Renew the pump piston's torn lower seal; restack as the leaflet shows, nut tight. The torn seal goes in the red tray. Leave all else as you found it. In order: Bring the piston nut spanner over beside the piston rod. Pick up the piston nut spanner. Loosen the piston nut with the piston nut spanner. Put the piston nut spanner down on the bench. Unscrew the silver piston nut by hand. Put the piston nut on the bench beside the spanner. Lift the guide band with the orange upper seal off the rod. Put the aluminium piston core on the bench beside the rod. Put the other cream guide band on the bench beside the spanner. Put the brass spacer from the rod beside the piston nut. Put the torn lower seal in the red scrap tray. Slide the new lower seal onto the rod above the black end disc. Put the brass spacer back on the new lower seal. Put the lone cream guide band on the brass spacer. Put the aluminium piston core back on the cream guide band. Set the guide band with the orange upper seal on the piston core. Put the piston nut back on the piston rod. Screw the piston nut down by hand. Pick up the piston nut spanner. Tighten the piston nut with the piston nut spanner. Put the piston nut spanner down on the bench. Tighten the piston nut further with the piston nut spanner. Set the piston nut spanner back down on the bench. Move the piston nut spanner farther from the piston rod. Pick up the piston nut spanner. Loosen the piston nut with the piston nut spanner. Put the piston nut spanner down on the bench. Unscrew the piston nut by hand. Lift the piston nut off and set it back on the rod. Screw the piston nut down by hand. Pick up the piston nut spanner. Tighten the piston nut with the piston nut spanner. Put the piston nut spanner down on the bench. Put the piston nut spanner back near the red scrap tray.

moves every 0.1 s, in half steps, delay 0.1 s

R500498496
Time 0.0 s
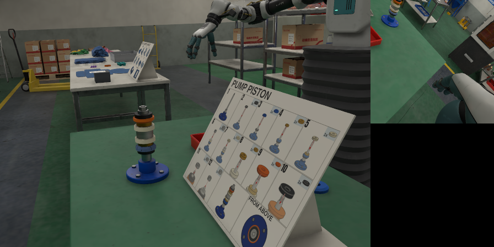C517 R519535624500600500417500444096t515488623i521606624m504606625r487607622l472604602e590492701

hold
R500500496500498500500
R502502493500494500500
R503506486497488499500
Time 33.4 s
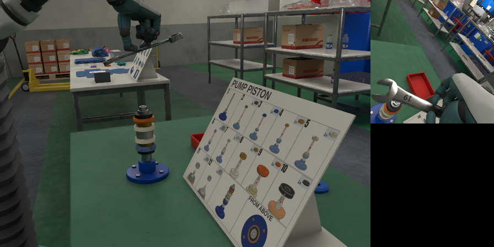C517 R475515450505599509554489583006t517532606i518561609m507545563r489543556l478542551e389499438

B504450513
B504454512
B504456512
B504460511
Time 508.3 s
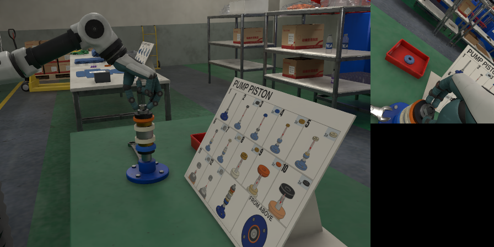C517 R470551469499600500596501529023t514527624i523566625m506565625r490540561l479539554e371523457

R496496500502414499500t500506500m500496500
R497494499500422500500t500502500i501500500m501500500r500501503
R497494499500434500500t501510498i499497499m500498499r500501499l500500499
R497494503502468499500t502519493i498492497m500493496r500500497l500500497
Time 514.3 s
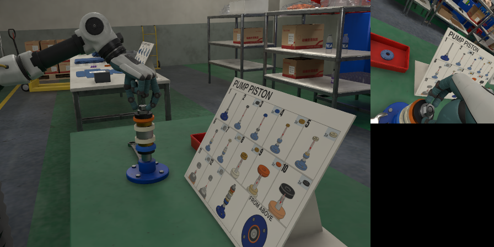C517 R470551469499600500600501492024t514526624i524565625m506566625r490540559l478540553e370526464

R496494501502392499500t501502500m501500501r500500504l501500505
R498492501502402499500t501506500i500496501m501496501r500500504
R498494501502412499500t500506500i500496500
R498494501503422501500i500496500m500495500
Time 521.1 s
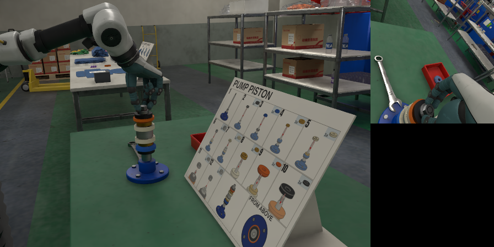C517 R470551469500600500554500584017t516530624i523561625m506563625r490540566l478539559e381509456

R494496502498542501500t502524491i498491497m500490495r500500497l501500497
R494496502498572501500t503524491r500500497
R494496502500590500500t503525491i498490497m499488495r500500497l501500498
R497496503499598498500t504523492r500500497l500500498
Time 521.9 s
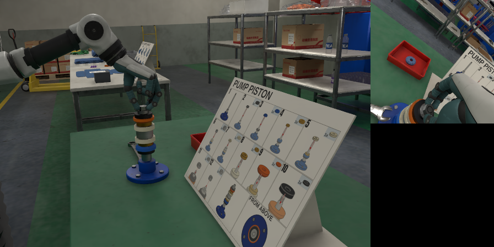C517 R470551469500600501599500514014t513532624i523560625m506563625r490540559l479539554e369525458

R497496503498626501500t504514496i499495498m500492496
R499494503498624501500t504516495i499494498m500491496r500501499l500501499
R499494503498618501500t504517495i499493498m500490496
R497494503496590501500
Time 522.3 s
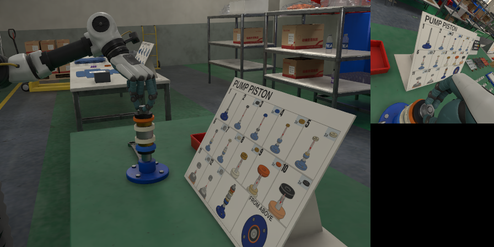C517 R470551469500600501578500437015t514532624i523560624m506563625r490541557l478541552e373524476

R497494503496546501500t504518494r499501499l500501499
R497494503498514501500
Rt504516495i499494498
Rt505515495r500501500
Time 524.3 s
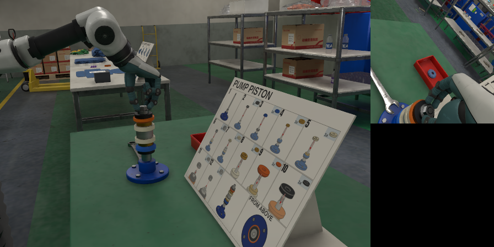C517 R470551469500600500564500577018t515529625i524563625m506563626r490540566l479539559e380511456

R495496504502478499500t501518494i499494498m500492496r500500498l500500498
R494496502500520500500t502524492i499492497m500490495r500500497l501500497
R494494502500560500500t502524491m499490495r500500497
R494494502500582500500t504525490i499492497m499487494r500500497l501501497
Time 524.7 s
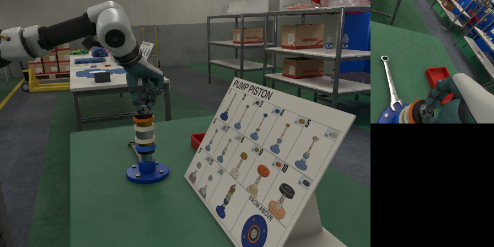C517 R470551469500600500557500582014t514532624i524560624m506562625r490540564l479539557e378512455

R495496504500596500500t505523491m499488494r500500497
R497496503500602500500t505521492i498493497r500500497l500500498
R498496505500608500500t506519493r500500497l500500498
R498494505497614499500i498493498m500489495l500500498
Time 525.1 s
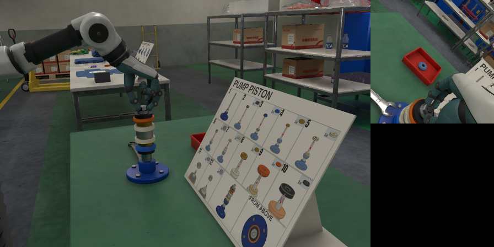C517 R470551469500600500591500540013t513533623i524561624m505563625r490540561l479540555e371521455

R498494505498622501500t505518493i499494498r500501497l500501498
R498494505498628501500
R500494504500628500500t504518494l500501499
R500494504497622499500t504519493r499501499l500501499
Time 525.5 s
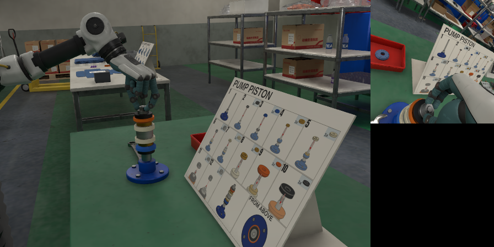C517 R470551469499600501593501464014t514533623i523561624m505563625r490541557l479541552e370526470

R499494503497604499500t503514496i499495499m500492497r500501499
Rt501504499i500499500m500498499r501500500
R498494501498502501500t501499500i500502500m500501500r500499501l500499501
R498494501500442500500t501497500i500504500m500503500
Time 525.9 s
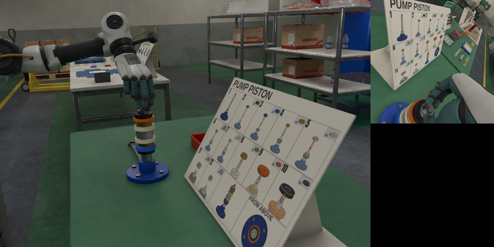C517 R470551469500600500552500414015t513532624i523561624m505563625r491541557l478542551e377518484

R497494499500400500500i500503500
R496494500500380500500i500501500
R496494500500376500500t501498500r500500502l500500502
R496496501502376499500i500501501r500500504
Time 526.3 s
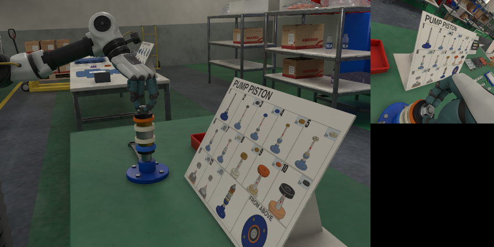C517 R470551469499600500588500453021t514529624i523564624m505566625r490540558l478541552e371525473

R498496501502380499500i500502501m501501500r500499504l501499505
R499494503502386499500t500499501r500500505l500500503
R498494501502390499500i501499500m501499500r500500504l501499505
R498494501502402499500t500504500i501495500m500495500r500501504
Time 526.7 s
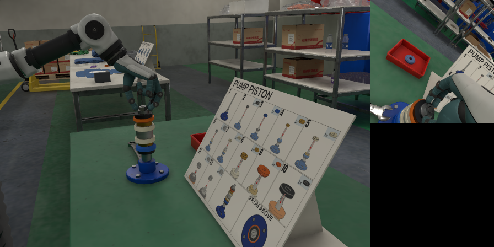C517 R470551469500600499592501539024t515527624i523566625m506567625r490540563l478540557e372521455

R497494499502414499500t500506500i500495500
R498494501502424499500t501502500i499500500m500499500r500500501
R496494501502436499500t501510497i499497499m500496498r500500498l500500499
R495494504502470499500t501516495i499494498m500493497r500500497l500500497
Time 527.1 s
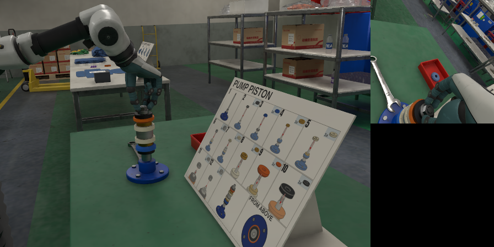C517 R470551469500600500556500583018t516530625i523563625m506564626r490540566l479539560e381509457

R495496504500510500500t500517494i499493497m500492496r500500497
R494496502498554501500t501519494i499494498m499491496r500500497l501500497
R496496501498580501500t502521493i499493498m499490496r500500497
R496496501499596498500t504523492i499492498m499489495r500500497l501501498
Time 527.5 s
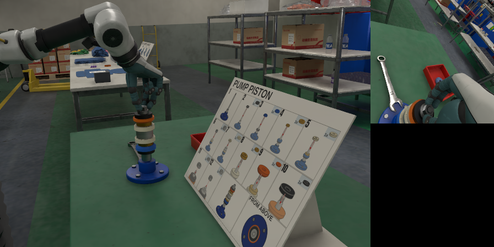C517 R470551469500600500566501575015t513532624i523560624m506564625r490540562l479539556e376515454

R499496503499600498500t505516495i499495498m500491496r500500497l500500498
R499496503500604500500m500491496l500500498
R499496503500604500500r500501497l500500498
R499496503497576499500t505516494i499495498l500501498
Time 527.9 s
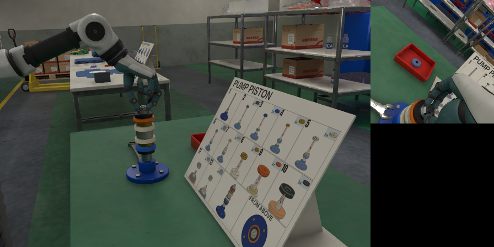C517 R470551469500600500597500526013t513533624i523560624m506562624r491540559l479539554e370524457

R498496501497538499500
Rr499501499l500501499
Rt506517494i499495498m500492497l500501499
Rt506518494i499494498r499501499
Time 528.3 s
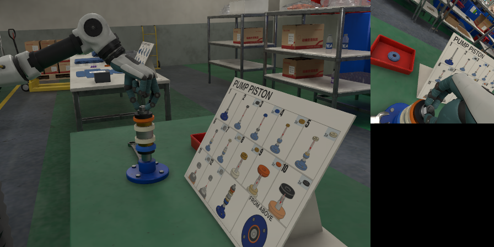C517 R470551469501600500600500492012t513533623i523559624m506562624r490541557l479541552e369526463

R500494500500496500500t503511497i499496499m500495498
R498494501500486500500t500502500i500499500m500499500r501500500
R498496501500466500500t499498500i500502500m500502500l500499501
R498496501499434503500t500497500i500504500m500504500
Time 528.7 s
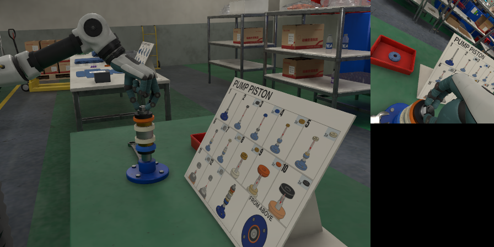C517 R470551469501600500600499495013t513532624i524559624m506562624r490542556l478541551e369526462

R497496499499410503500i500503500
R497496499500398500500i500501500m500501500
R497496499502398499500t502500500i500499501m500497501r499499509l501499508
R496494501502408499500
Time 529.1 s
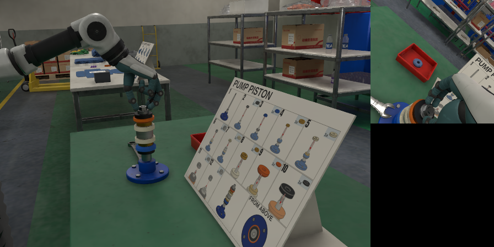C517 R470551469499600499589501545020t513529624i524563624m507565624r491542557l478540552e372521455

R497494503502420499500i500498501m500496501
R497494503502438499500t501507499i499499499m500499499l500500501
R494494502500472500500t501518495i499494497m499494496r500500498l500500498
R494494500500512500500t502525491i498490496m499491495r500500497
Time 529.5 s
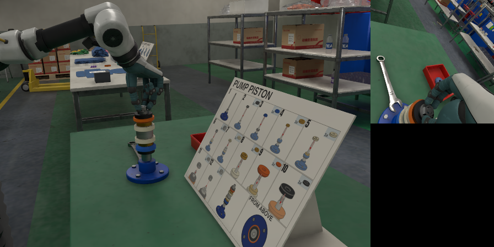C517 R471551469500600500552500585017t515530624i524561625m506562625r490541565l479539560e381508457

R496496501500552500500t502526490i498489497m499491496r500500497l501500497
R496494501500580500500t503526489i498489496m500490495r500500497
R497494503499596498500i498488496m500489496r500500497l501501498
R499496503499600498500t506522492i498489496m500490496r500500497l501501498
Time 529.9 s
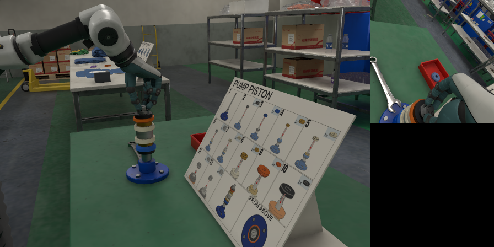C517 R470551469499600500572500570012t513534623i523560625m506561624r490541562l479539557e376515454

R499496503499604498500t508520493i498491497r500501497l500500498
R499496503498604501500t509517495i498493498m500494498l500500498
R498494505498578501500t509513496i499495498m500497499r500501497l500500498
Rt509511497i499496499m500499499l500501498
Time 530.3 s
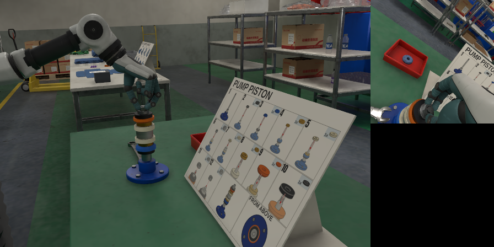C517 R470551469500600501600500509010t510534623i524560625m506559623r490541558l479540554e369525459

Rt510508498i499497499m500499499r500501498l500501498
Rt510507499i499498500
R498494505500500500500i499497499m500499500r499501499l500501499
hold
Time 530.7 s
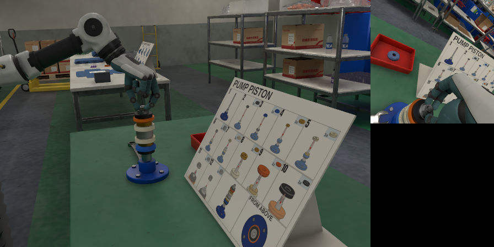C517 R470551469500600500600500493012t511533624i523561625m506559624r490542556l478541551e369526463

Rt505505499i500497499
Rt501501500i500499500m500500499r501500500l500499500
R498496505t500498500i500502500m500502500
Rt500496500i500504500m500504500
Rt502494499i500506500m500506500r500499502l501500501
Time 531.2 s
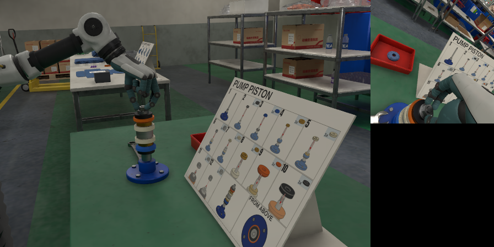C517 R470551469500600500600500492016t510531624i524562625m506561624r491543556l478541551e369526463

Rt504494500m500505501r499499504l501500503
Ri500503500m500504501l501499503
Rt502499500m500502501r500499506l501498506
R496494501t501500500l500499504
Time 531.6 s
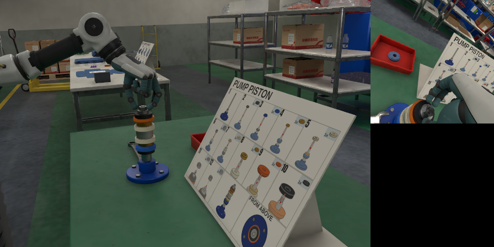C517 R470551469500600500600500493028t514525624i524568625m506567625r490541560l479540554e369526463

R496488501r500500503l500500504
R497478503r500500502l500500502
R497464508500498500500m500501500r500500502
R495462519500494500500
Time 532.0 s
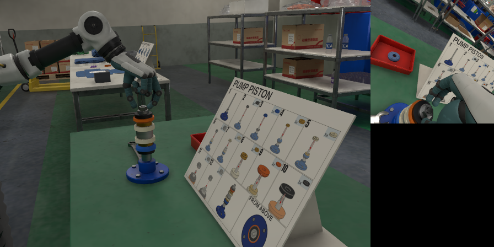C517 R470550469500600500600500493028t514525624i524568625m506568625r490541564l478539559e370526463

R489476543497486499500
R483506567496478500500t500498500i500503500m500503500
R478540582494472500500r500499501
R476566582496472500500
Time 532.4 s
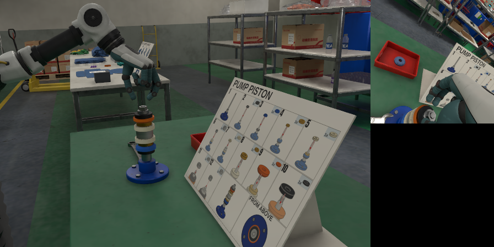C517 R469546476500600499600500501029t514525624i524569625m506569625r490541565l478539559e370526467

R473588575497476499500
R472596565499480496500
R471600558499482496500
R472598556499484496500
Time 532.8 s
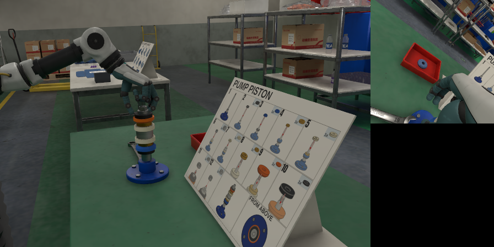C517 R464562491501600496598499518033t514523624i524571625m506571625r490540566l478539559e363533475

R472596556499484496500
R477584550499486496500
R482558537500490496500
R489534521501494497500
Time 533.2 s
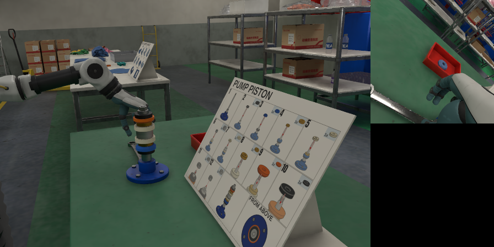C517 R459582502504600495596498529033t514523624i524571625m506571625r490540566l478539559e356538482

R493512509
hold
R498496501
hold
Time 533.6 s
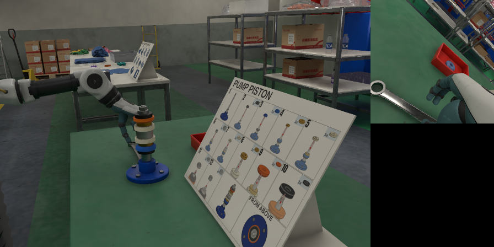C517 R458586504505600496595497531033t514523624i524571625m506571625r490540566l478539559e355538483

Rt501501500i500499500m500499500
R498504501t501504500r500500499
R498516501500498500500t500501500r500501500
R496532501t500504500i500499500m500498500r500500499
R499544503498496501500t500498500m500500501r500500501
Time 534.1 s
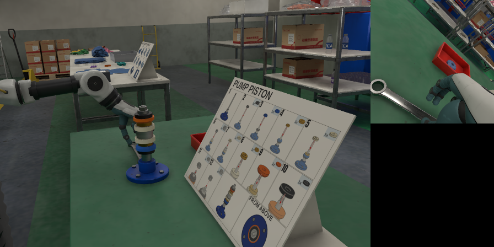C517 R459588504505600496595497531030t515525624i524570625m506570625r490540566l478539559e355538483

R499544503
R499536503
R496524501i500501500
R496514501
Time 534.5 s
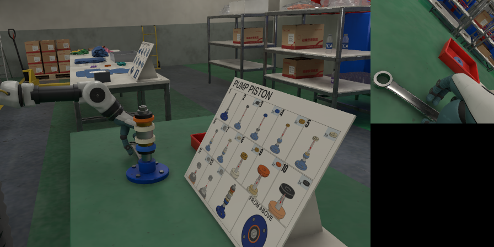C517 R459597504504600495595498533031t515524624i524569625m506570626r490540567l478539559e356537484

Rr500500499
hold
hold
R498494501t500500501
R498490501
